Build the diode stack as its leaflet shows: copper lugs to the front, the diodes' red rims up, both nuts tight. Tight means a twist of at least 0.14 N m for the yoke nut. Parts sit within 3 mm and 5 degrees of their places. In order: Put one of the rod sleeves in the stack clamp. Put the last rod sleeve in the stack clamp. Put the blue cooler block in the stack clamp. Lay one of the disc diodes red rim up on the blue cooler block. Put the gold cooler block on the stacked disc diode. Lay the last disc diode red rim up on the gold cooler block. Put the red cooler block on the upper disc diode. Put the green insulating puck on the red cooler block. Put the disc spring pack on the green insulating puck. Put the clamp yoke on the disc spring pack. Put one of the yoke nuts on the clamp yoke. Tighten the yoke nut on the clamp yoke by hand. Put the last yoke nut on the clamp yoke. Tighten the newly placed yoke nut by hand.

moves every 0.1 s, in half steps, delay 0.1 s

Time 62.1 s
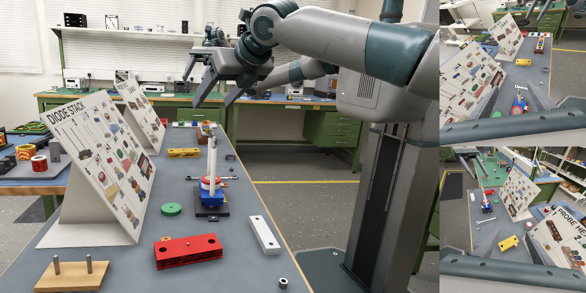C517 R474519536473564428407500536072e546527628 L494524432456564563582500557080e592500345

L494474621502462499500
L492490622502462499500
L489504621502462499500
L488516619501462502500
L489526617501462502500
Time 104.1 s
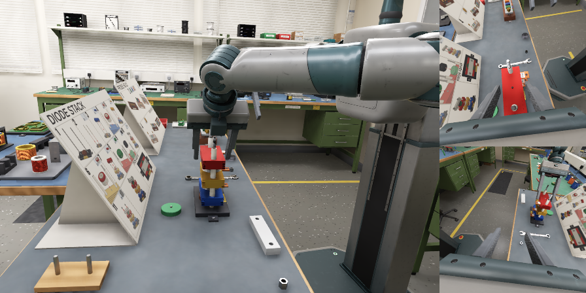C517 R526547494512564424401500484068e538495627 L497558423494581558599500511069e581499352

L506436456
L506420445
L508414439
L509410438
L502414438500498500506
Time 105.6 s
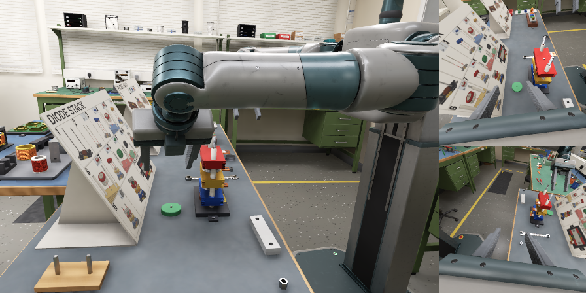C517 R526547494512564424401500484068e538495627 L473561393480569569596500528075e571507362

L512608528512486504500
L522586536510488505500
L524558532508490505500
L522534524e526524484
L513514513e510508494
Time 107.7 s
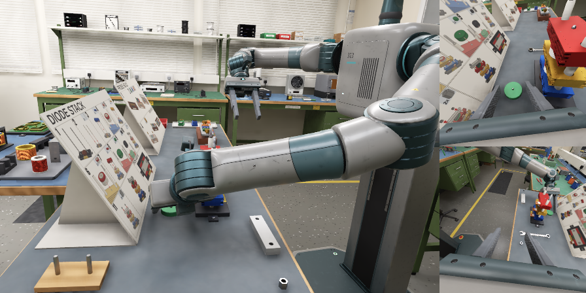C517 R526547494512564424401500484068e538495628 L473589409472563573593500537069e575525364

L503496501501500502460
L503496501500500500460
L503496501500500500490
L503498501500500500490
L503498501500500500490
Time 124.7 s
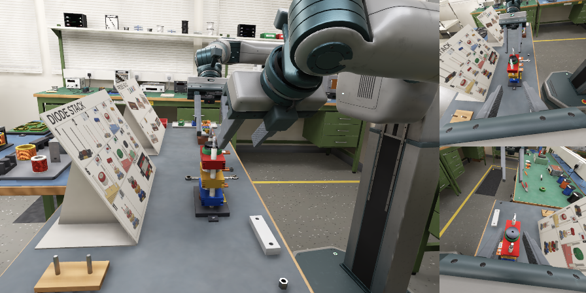C517 R496543429508567427401499489056e509489562 L511540374477565573596500530056e612499336

R499432592 L560610492497510499500
R507444601 L560614494497510499500e527534495
R522466613499498498500 L558616503497510499500
R531488621 L552612508497510499500
R541512625e536516614 L543604521497510499500
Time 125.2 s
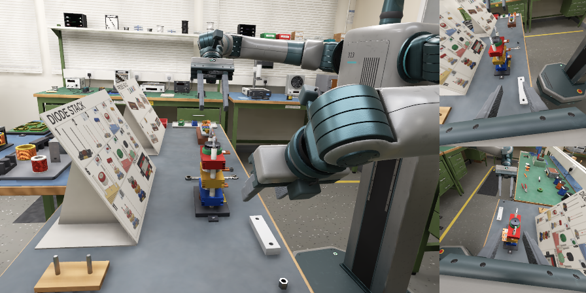C517 R498532452508567426401500489056e513485585 L524565373483566573598500522056e619507335

R546528622500496500500e541522611 L534588526497508499500
R549542620e547526609 L523564526499506498500
R550548614e551532604 L514540520500504500500
R549548604499498498500e552532594 L507520512
R543540591
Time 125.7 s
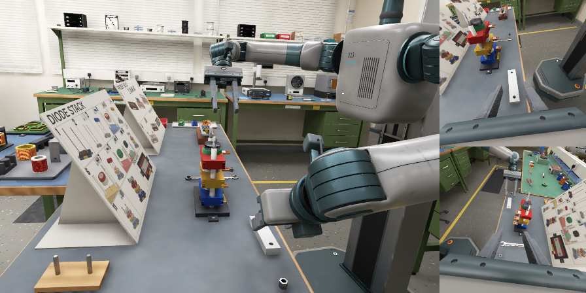C517 R508541478509567426401499488056e524490610 L529580377487567574598500517056e620512335

R532526569
R522516548
R513508525502498499500
hold
R504500502500498500500
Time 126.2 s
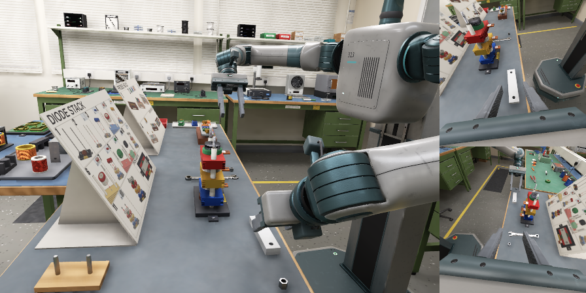C517 R513545488510567426401500487056e531492619 L529580377487567573598500517056e620512335

hold
hold
L500502507499500498494
L497510514
L495522526
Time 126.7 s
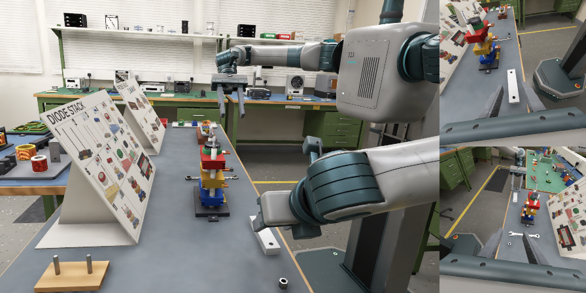C517 R513545488510566426401500486056e531493619 L528581378487567573598500517050e619512336

L496532535498502501500
L495534538
L496530535
L496522528
L499516522
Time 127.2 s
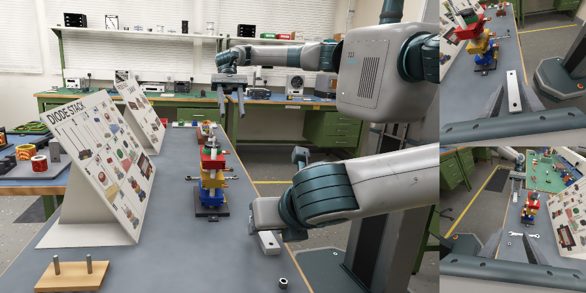C517 R513545488510566426401500486056e531493619 L527588385488567573599500516050e617516337

hold
hold
hold
L501498502500500500460
L501498502500500500460
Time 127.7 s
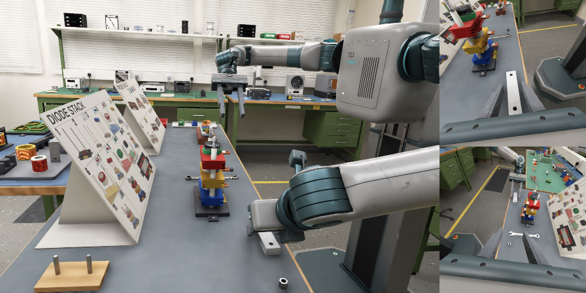C517 R513545488510566426401500486056e531493619 L527589387488567573599500517032e616516337

L501498502500500500468
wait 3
L501488502
L501474502
L499448505
L495426510
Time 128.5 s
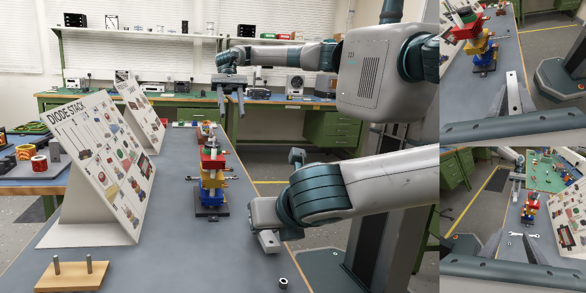C517 R513545488510567426401500486056e531493619 L527586387488567573599500517029e617515337

L488404519e490464495
L480388529500502500500e480460498
L473382537e471460501
L470382544501504502500e465460505
L466384548503504501500
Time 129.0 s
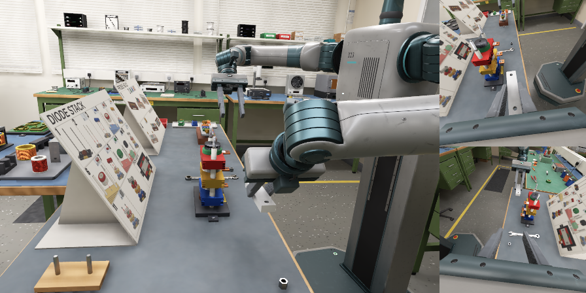C517 R513545488510566426401500486056e531493619 L522563393489568573599500515029e614506336

L462386553
L456392559
L452398564500502500500
L448406569501504502500
L443416576
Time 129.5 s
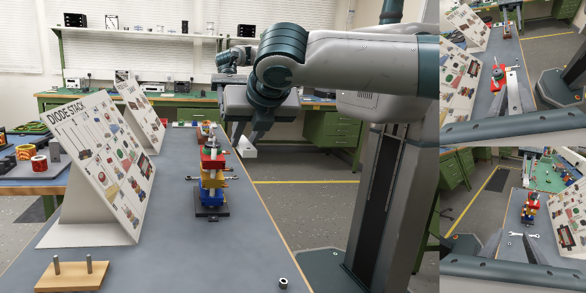C517 R513545488510567426401500486056e531493619 L512540406491568573599500513029e602498340

L439434584501502502500
L435456586500502500500e412478548
L445490575
L457518556
L477532532501500502500
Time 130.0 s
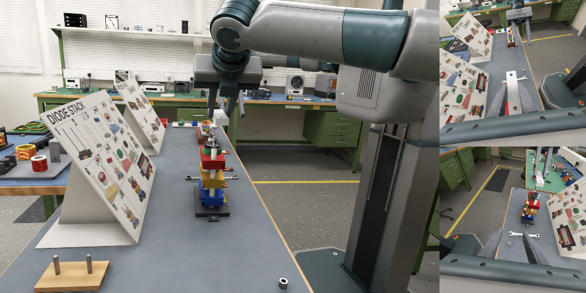C517 R512545488510566426401500486056e531493619 L498533423492568573599499511029e585495349

L492530514
L501518502
hold
hold
hold
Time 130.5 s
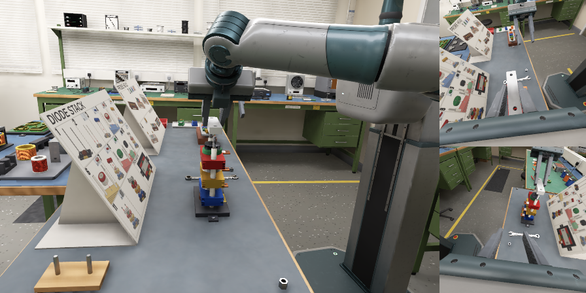C517 R513545488510566426401500486056e531493619 L497538424492567573599500511029e584498350

hold
R503498501 L502498499
L502502499
L502506499
L503508501503500501500
L503508501
L503510501
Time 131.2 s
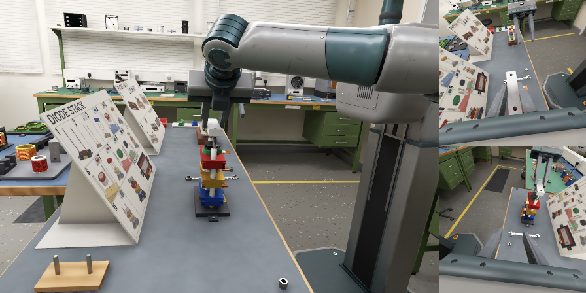C517 R513545488510566426401500486056e531493619 L497540424492567574599500511029e584499350

L502510499500500500500
L502510499
L502508499
L502508499502500499500
L501506497503500498500
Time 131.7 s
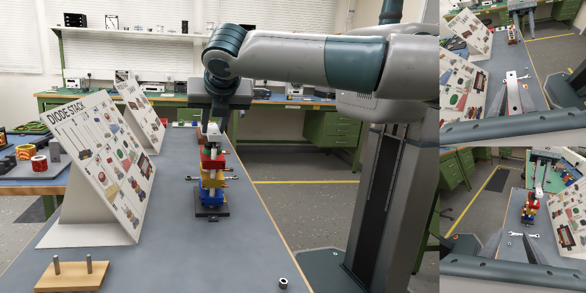C517 R513545488510566426401500486056e531493619 L497543424492567574599500511029e584501350

L501506497505500497500
L501508497
L500510496
L500510496
L500510496
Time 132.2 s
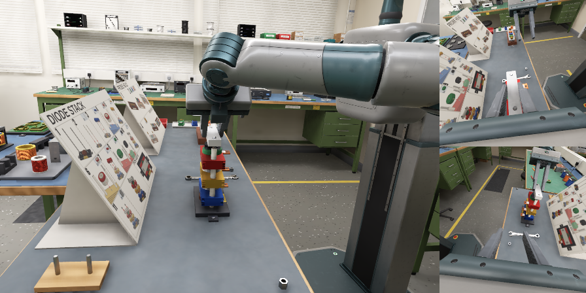C517 R513545488510566426401500486056e531493619 L497545424493565576599498511029e584503350

L501510497497500502500
L501508497496500505500
L501504497496500505500
hold
hold
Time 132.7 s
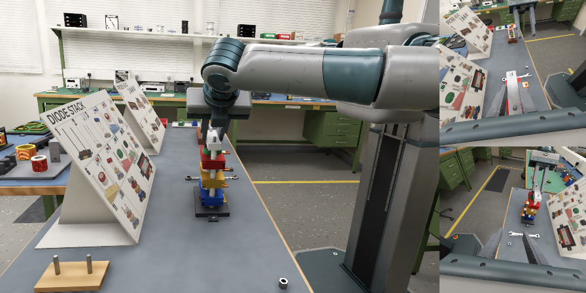C517 R513545488510566426401500486056e531493619 L497547424492566574599500511029e584503350

L502496499
hold
hold
hold
L503496501
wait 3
L503496501500500500516
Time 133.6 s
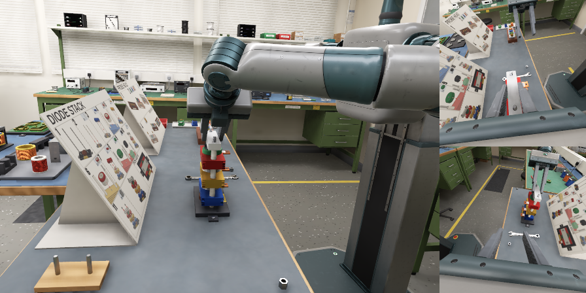C517 R513545488510566426401500486056e531493619 L497547424492567574599500511029e584503350

L503498501
hold
hold
hold
L501496495
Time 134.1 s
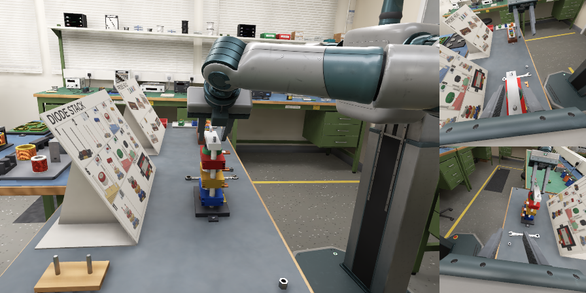C517 R513545488510566426401500486056e531493619 L497547424492567574599500511045e584503350

L502490487
L503476470
L505460455
L509446441
L510436431
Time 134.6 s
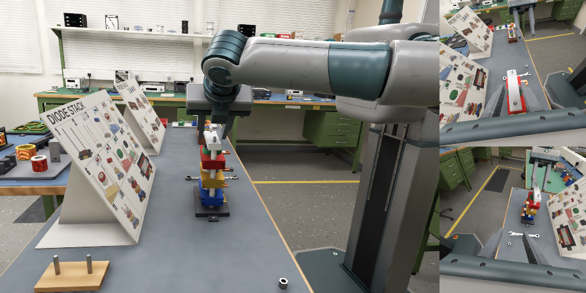C517 R513545488510566426401500486056e531493619 L497543418492567574599500511045e586500348

L513436424497500499500
L517440420493500500500
L527460409485498498500
Re496502498 L538482397475496497500e533460480
L550510390466494495500
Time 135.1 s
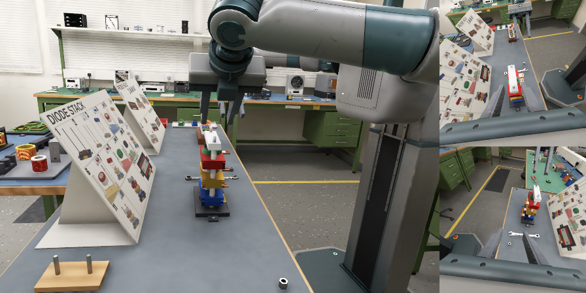C517 R513545488510566426401500486056e531493619 L500531400491571570599500512045e592493344

L557532389462494495500
L561552396462494495500
L559564401462494495500
L558576411461494493500
L557582416461494493500
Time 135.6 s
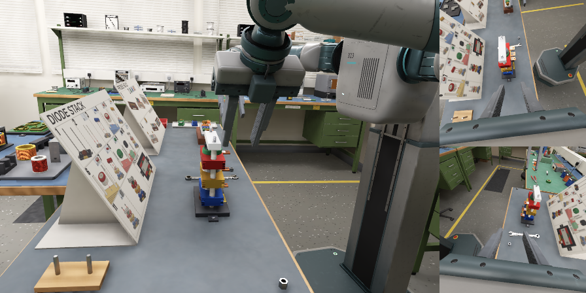C517 R513545488510566426401500486056e531493619 L513541376491588547599501517045e605490338

L557588424463496492500e534508487
L553592426463494492500e530508489
L552596431463494492500e523510491
L550598435463494492500
L542590442465494493500
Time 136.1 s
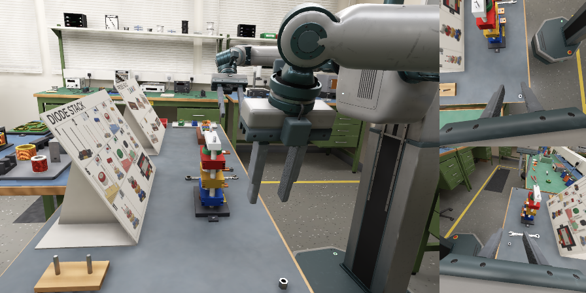C517 R513545488510566426401500486056e531493619 L525562359495598520598500522045e613493335

L536578450470496493500
L525558464478498495500
L517540478485498498500
L512522488490498499500
hold
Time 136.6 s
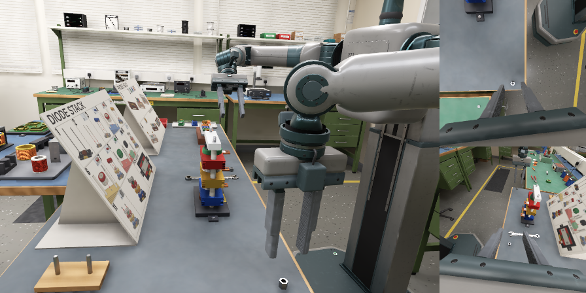C517 R513545488510566426401500486056e531493619 L531577350499600501597500524045e615496335

L502500499
hold
L501498502
L501498502500500500488
L503498501500496500500
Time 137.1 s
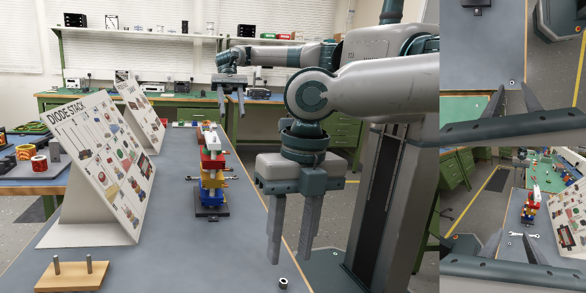C517 R513545488510566426401500486056e531493619 L531578349500600500597500524044e614496335

L501502502500490500500
L500506500500482500500
L497510499502472499500
L497520499502468499500
L498534501500468500500
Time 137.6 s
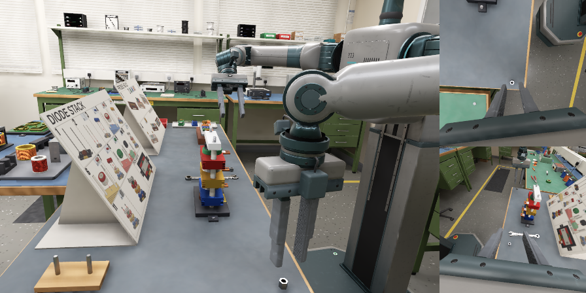C517 R513545488510566426401500486056e531493619 L531579349500600500593500537033e614497335

L500544500500476500500
L500548500
L502542499
L501532502
L504520502
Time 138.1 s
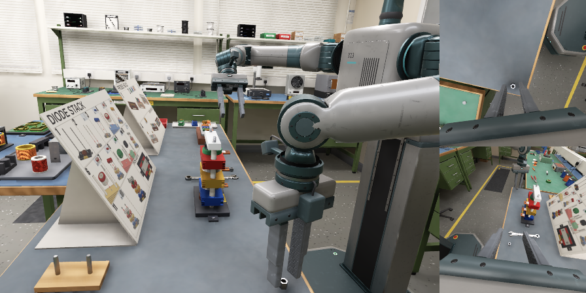C517 R513545488510567426401500486056e531493619 L530589349501600501587499549033e612501336

hold
hold
hold
L501498502500500500467
hold
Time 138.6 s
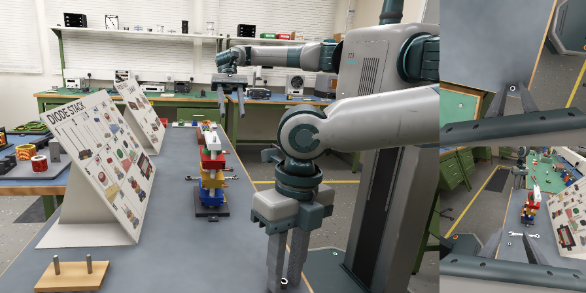C517 R513545488510566426401500486056e531493619 L530591349500600501587499549032e612502336

hold
hold
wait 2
L501486502
L501472502500498500500
L498452508500490500500e497476499
